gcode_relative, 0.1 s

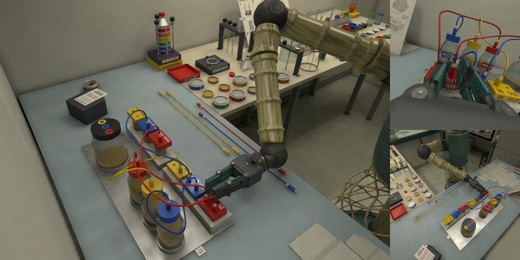R 805 100 101, 89 46 -2, 46 -89 -1, 20. Camera 929 621 737, -10 -77 -63, -99 12 1

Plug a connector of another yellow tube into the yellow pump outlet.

G91 G1 X-10.6 Y-6.7 Z8.2 A0.8 B3.4 C-1.9 S20.4
